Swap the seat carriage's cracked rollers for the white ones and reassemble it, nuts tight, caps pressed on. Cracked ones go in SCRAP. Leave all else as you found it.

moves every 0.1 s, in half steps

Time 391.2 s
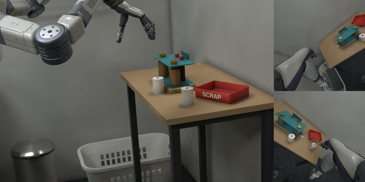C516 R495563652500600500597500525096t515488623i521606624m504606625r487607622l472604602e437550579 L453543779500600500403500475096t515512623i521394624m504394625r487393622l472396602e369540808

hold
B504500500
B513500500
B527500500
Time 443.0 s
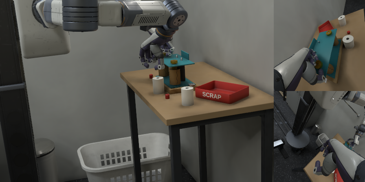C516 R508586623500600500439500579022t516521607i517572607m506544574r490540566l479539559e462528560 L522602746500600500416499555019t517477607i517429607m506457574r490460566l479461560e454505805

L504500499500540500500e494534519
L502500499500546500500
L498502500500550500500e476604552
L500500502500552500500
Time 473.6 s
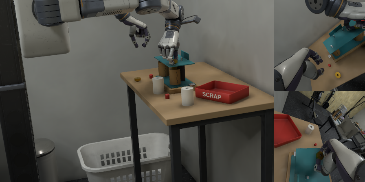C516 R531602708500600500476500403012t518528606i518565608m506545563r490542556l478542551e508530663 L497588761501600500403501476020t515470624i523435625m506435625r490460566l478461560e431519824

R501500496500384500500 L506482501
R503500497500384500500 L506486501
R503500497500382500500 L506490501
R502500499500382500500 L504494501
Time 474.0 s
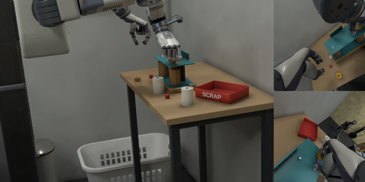C516 R531602708500600500550500413012t518528606i518565608m506545563r490542556l478542551e509522657 L498586761500600500403500476021t514471624i523435625m506435625r490460566l478461560e430518824

R504500499500382500500e508466430
R504500499500380500500e509482418
R504500499500382500500
R504500501500382500500 L502500500
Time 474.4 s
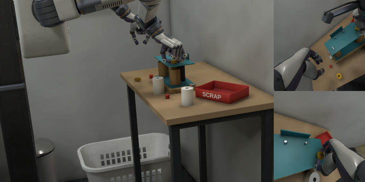C516 R532602708500600500597500474012t518528606i518565608m506545563r490542556l478542551e511517643 L498585761501600500403500476021t514471624i523435625m506435625r490460566l478461560e430518824

R504500501502382500500
R504500501502382500500
R504500501502382500500e485482412
R503502503500386500500
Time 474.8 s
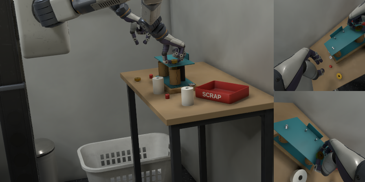C516 R532602708500600500587500549012t518528606i518565608m506545563r490542556l478542551e509513625 L499585761500600500403500476021t514471624i523435625m506435625r490460566l478461560e430518824

R501500502500404500500e487490450
R501500502500426500500e493506461
R501500502502458500500
hold
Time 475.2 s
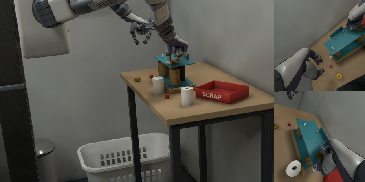C516 R532602708500600500558500581012t518528606i518565608m506545563r490542556l478542551e507512617 L499585761500600500403500476021t514471624i523435625m506435625r490460566l478461560e430518824

hold
hold
hold
hold
R500500502500508500500t500504498i500495498
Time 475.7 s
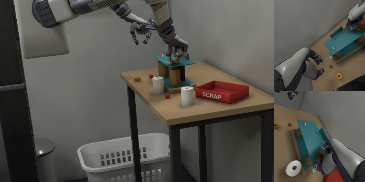C516 R532602708500600500558500581012t518528606i518565608m506545563r490542556l478542551e507512617 L499585761500600500403500476021t514471624i523435625m506435625r490460566l478461560e430518824

R500500502500522500500t499500500i500499500
R500502500500558502500t500498500i500502500
R500502500500592502500t500495501i500504500
R500502500500616500500t500496500
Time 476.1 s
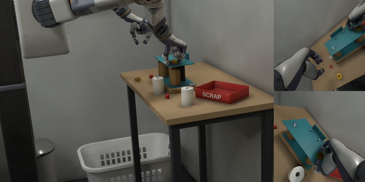C516 R532602708499600501586501551018t517524607i517569608m506545563r490542556l478542551e509517618 L499585761500600500403500476021t514471624i523435625m506435625r490460566l478461560e430518824

R498498500499624498500e518522590
R498498500499626498500i500501500m500499503r500499502l500499501
R498498501498626500500m500499505r500500503l500500503
R498502501498628500500m500499507r500499503l500499503
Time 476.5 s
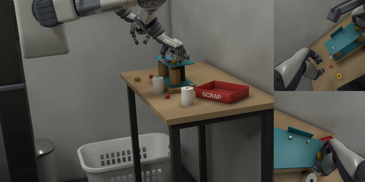C516 R532602708500600501596501473019t517523607i517570608m506544567r490542558l478541553e511521635 L499585761500600500403500476021t514471624i523435625m506435625r490460566l478461560e430518824

R496502501498628500500m500499507r500499506l501498505
R496500501498628500500m500500505l500499503
R496500501498628500500m500500503r500499504l500501503e489528582
R498500501498626501500m500500502l500500502e485506581 Le500494498
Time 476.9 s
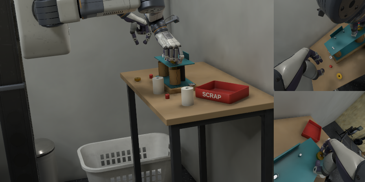C516 R531603708500600500545500411019t517523607i517570608m506544573r490540564l478540557e511528652 L499585761500600500403500476021t514471624i523435625m506435625r490460566l478461560e430518824

R500500502498624501500r500500502e484500570
R500496502500624500500l501499502e487506555
R498502501500624500500e489520539
R501500502500624500500
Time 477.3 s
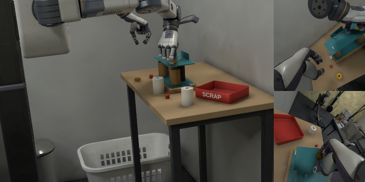C516 R531602708500600500466500406019t517523607i517570608m506543574r490540566l479539559e508529663 L499585761500600500403500476021t514471624i523435625m506435625r490460566l478461560e430517824

R501500502500626500500
R502500500500624500500
R502500499500624500500
R504500499500624500500
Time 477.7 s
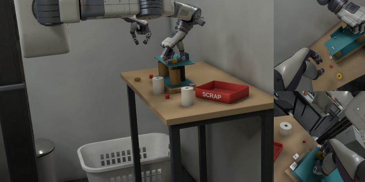C516 R532602709500600499408500461019t517523607i517570608m506543574r490540566l479539559e509535660 L499585761500600500403500476021t514471624i523435625m506435625r490460566l478461560e431516824

R502500499500624500500
R502500500502624500500
R502500500502624500500
R502500499502624499500
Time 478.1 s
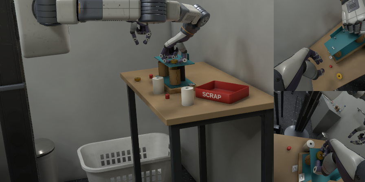C516 R532602709500600499405500532019t517523607i517570608m506543574r490540566l479539559e512537642 L499585761500600500403500476021t514471624i523435625m506435625r490460566l478461560e430516824

R502498499500624498500
R500498498500626498500
R500498498502622499500
R499500498502604499500e483450422 Le500500498
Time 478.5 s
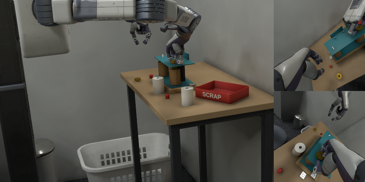C516 R533602709500600499466501594019t517523607i517570608m506543574r490540566l479539559e510534619 L499585761500600500403500476021t514471624i523435625m506435625r490460566l478461560e430516824

R498498500504578499500
R498498500502546500500
hold
hold
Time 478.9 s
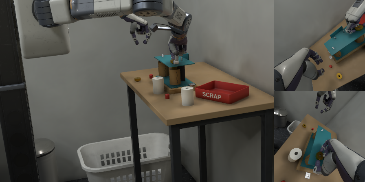C516 R533602709499600500494500600019t517523607i517570608m506543574r490540566l479539559e508526613 L499585761500600500403500476021t514471624i523435625m506435625r490460566l478461560e430516824

R500502500
hold
hold
R500500500500498498500t500505500i500495500
R500500500500494498500
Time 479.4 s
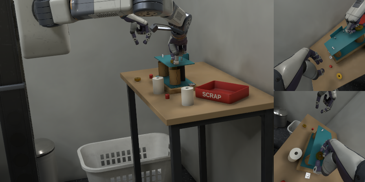C516 R533602709500600500493500600017t517524607i517569608m506543574r490540566l479539559e508527613 L499585761500600500403500476021t514471624i523435625m506435625r490460566l478461560e430516824

R500500500500490500500i500495500
R500500500500482500500t500498499i500499499
R500500502500462500500t500502499i501496498m500500499
R500500502500438500500t500506497i501493496m500500497r500500497l500500497
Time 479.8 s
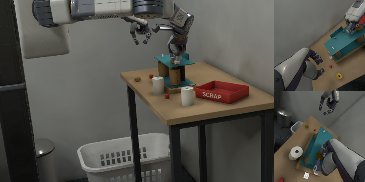C516 R533602709500600500481500598015t517525606i517566608m506543574r490540566l479539559e509529614 L499585761500600500403500476021t514471624i523435625m506435625r490460566l478461560e430516824

R498500501500412500500t501509497i502491496
R498500501500394500500m500500497r500500497
R498500501500382500500t501508497i502490496m500500497r500500497l501501498
R498500501498378500500m500500497l501501498
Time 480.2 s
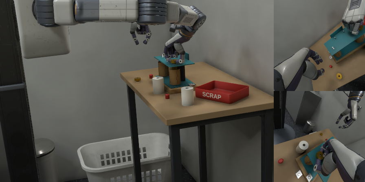C516 R532602709500600500426500567012t518528606i518565607m506544570r491540562l479540556e511537628 L499585761500600500403500476021t514471624i523435625m506435625r490460566l478461560e430516824

R496500499498380500500m500500497r500500497l501501498
R496500499498380500500t500507498m500500497r499500497l500500498
R497500497498380500500
R497500497498380500500m500500497r500501498l500500498
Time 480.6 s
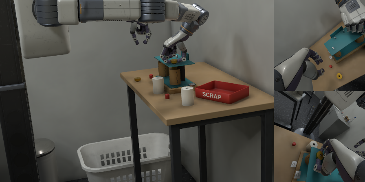C516 R532602709500600500400500495012t518528606i518565607m506544566r490540559l479540553e511538651 L499585761500600500403500476021t514471624i523435625m506435625r490460566l478461560e430516824

R499500498498382500500
R499500498500382500500
R499500496500380500500m500501499r499501499l500501499e492470535
R501500496500380500500
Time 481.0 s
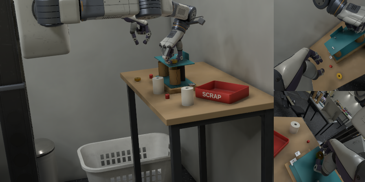C516 R531602709500600500433501426012t518528606i518565607m506544564r490541557l479541552e508535662 L499585761500600500403500476021t514471624i523435625m506435625r490460566l478461560e430516824

R501500496498382500500
R501500496500382500500r500501499
R503500497500380500500
R503500497500382500500
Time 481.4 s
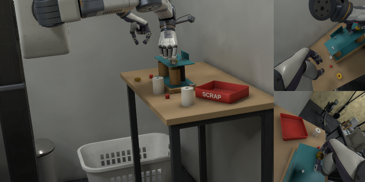C516 R531602708500600500504500400012t517528606i518565608m506545563r490542556l478541551e509527660 L498585761500600500403500476021t514471624i523435625m506435625r490460566l478461560e430516824

R503500497500382500500
R504500499500382500500
R504500499500382500500
R504500499500382500500e508480420
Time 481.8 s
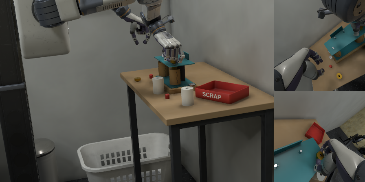C516 R531602708501600500573500432012t517528606i518565608m506545563r490542556l478541551e510518651 L498585761501600500403501476021t514471624i523435625m506435625r490460566l478461560e430517824

R504500499500382500500 Le500506502
R506500501500382500500
R504500501500382500500
R503500503500382502500
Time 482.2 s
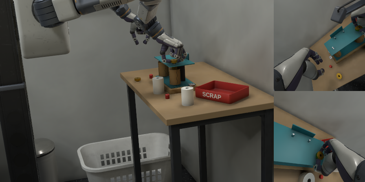C516 R532602707501600500600499493012t517528606i518565608m506545563r490542556l478541551e510515633 L499585761501600500403501477021t514471624i523435625m506435625r490460566l478461560e430517824

R503500503501382502500
R503500503502384500500
R501500502502402500500e487490448
R501500504500426500500e493500470
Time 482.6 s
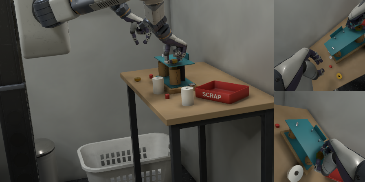C516 R532602708500600500572500569012t518528606i518565608m506545563r490542556l478541551e508513619 L499585761501600500403501476021t514471624i523435625m506435625r490460566l478461560e430517824

R501500504502458500500
R500500502502480500500
hold
hold
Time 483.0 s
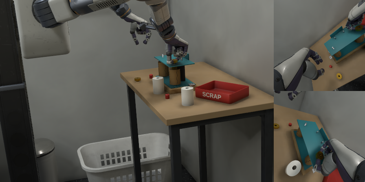C516 R533602708500600500558500582012t518527606i518565608m506545563r490542556l478541551e507513616 L499585761500600500403500476021t514471624i523435625m506435625r490460566l478461560e430517824

hold
R500500502500510500500t500504498i500495498
R500500502500524500500t501500500i500499500
R498502500500556500500t500498500i500502500
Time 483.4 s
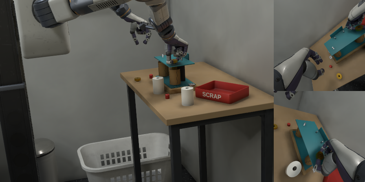C516 R532602708500600500563500578013t517527607i517566608m506545563r490542556l478541551e508514616 L499585761500600500403500476021t514471624i523435625m506435625r490460566l478461560e430517824

R498502500500588500500t500495500i500504500
R500502500498612500500
R500498500499622498500t500498500e519520588
R498498500499626498500i500501500m500499504r500498502l500499502
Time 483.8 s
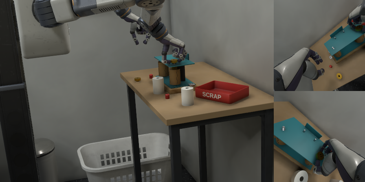C516 R532602708499600500597501525019t517523607i517569608m506545563r490542556l478541551e510520625 L499585761500600500403500476021t514471624i523435625m506435625r490460566l478461560e430517824

R498498501499626498500m500499507r500498506l500498505
R498500501500626500500t499500500m500499507l500499504
R498500500498626500500m500500506
R496502499498628501500m500500504r500500502l501500502
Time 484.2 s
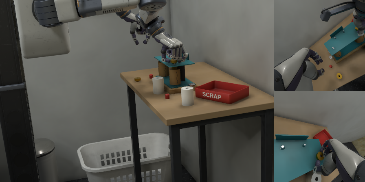C516 R532602708500600501584500446019t517523607i517570608m506543571r490540562l478540555e512525643 L499585761500600500403500476021t514471624i523435625m506435625r490460566l478461560e430517824

R496502501498624501500r500500502e491532584
R498502501498624501500r500500502e485502583
R500498502498624500500m500500501r500500502l500500502e484496570
R499498504500626500500r500500502e485498558
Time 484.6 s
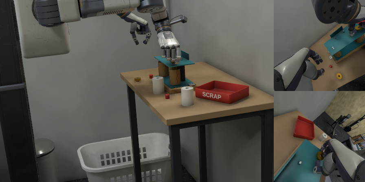C516 R531602708500600500517500402019t517523607i517570608m506543574r490540564l479540558e509528658 L499585761500600500403500476021t514471624i523435625m506435625r490460566l478461560e430517824

R499498504500624500500r500500502l500500502
R501500502500624500500
R502502500500624500500
R502500500500624500500
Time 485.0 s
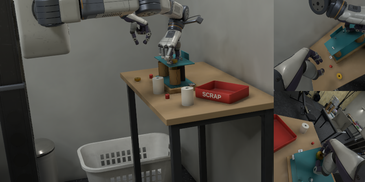C516 R531602709500600500440500420019t517523607i517570608m506543574r490540566l478540559e508533663 L499585761500600500403500476021t514471624i523435625m506435625r490460566l478461560e430517824

R502500500500624500500
R502500500500624500500
R502500499500626500500e517506409
R504500499500626500500
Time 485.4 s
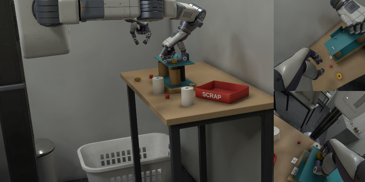C516 R532602709500600499401500489019t517523607i517570608m506543574r490540566l478540559e510537653 L499585761500600500403500476021t514471624i523435625m506435625r490460566l478461560e430517824

R502500499502624499500
R502500499502626499500
R500498498502624499500
R500498498502624500500
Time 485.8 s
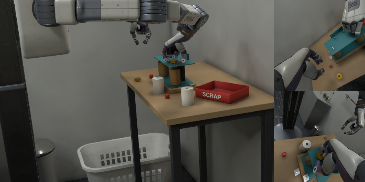C516 R532602709500600499424500565019t517523607i517570608m506543574r490540566l478540559e512536630 L499585761500600500403500476021t514471624i523435625m506435625r490460566l478461560e430517824

R500500498502622499500
R500498498502606499500e483448422
R498498500502582499500
R498498500502548500500
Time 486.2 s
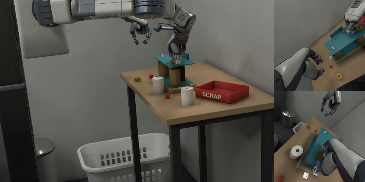C516 R533602708500600500484500599019t517523607i517570608m506543574r490540566l478540559e509528615 L499585761500600500403500476021t514471624i523435625m506435625r490460566l478461560e430517824

hold
hold
hold
R498500500
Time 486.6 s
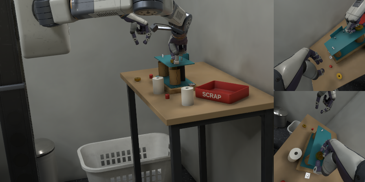C516 R533602708499600501493499600019t517523607i517570608m506543574r490540566l478540559e508526614 L499585761500600500403500476021t514471624i523435625m506435625r490460566l478461560e430517824

Rt501505500i500495500
R500500500500498498500
R500502500500494498500i500495500
R500502500500488500500t500499499i500499499
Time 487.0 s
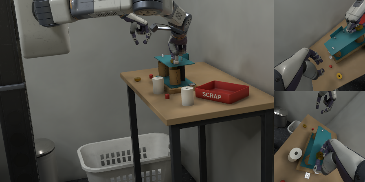C516 R532602708500600501492499600014t517526607i517566608m506543574r490540566l478540559e508526613 L499585761500600500403500476021t514471624i523435625m506435625r490460566l478461560e430517824

R500500500498476500500t500502498i501496498m500500499r500500499l501500499
R500500502498454500500t500506497i501492496m500500497r500500497l501500497
R500500502500430500500t500508497i502491496
R500500502500406500500t500507498m500500497r500500497l501500497
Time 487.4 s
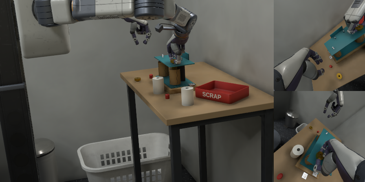C516 R532602709500600500465500594012t518527606i518565607m506543572r490540564l479540557e510531617 L499585761500600500403500476021t514471624i523435625m506435625r490460566l478461560e430517824

R498500501500390500500t500508498i502490497m500500497r500500497
R498500501500380500500m500500497r500500497l500500498
R498500501500380502500i501490496m500500497r500500497l500500498
R498500500500380500500m500500497r500500497l500500498
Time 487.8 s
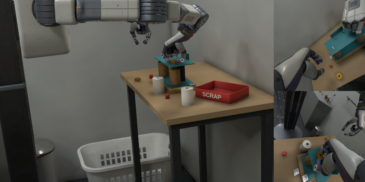C516 R532602709500600501411500546012t517528606i518565608m506543568r490540560l479540554e512537636 L499585761500600500403500476021t514471624i523435625m506435625r490460566l478461560e430517824

R498500500498380500500
R498502500498380500500t500508497m500500497r500501498l500501498
R499502498498382500500
R499500498499380498500
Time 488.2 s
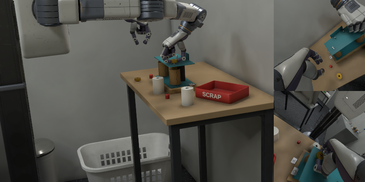C516 R532602709499600501402499480012t518528606i517565608m506543565r490540558l479540552e510537656 L499585761500600500403500476021t514471624i523435625m506435625r490460566l478461560e430517824

R499500498499380498500m500501499r499501499l500501499
R499500498499380498500e492464533
R500502498498382500500
R501500496499380498500m500501499r500502499
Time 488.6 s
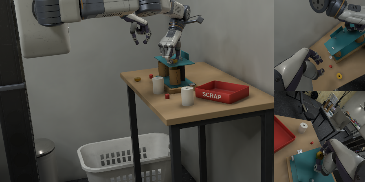C516 R531602708500600500453500412012t518528606i517565608m506544563r490541557l478542551e508531663 L499585761500600500403500476021t514471624i523435625m506435625r490460566l478461560e430517824

R501500496500382500500
R503500497500380500500
R502500499500382500500
R502500499500382500500
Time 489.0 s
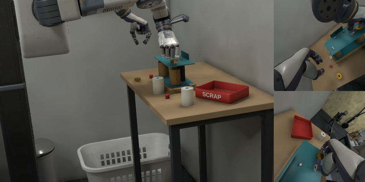C516 R531602708500600500529500404012t517528606i517565608m506545563r490543556l478542551e509523658 L498585761500600500403500476021t514471624i523435625m506435625r490460566l478461560e430517824

R502500499500382500500
R502502499500380500500e507468426
R504502499500382500500e508486414
R504500499500382500500
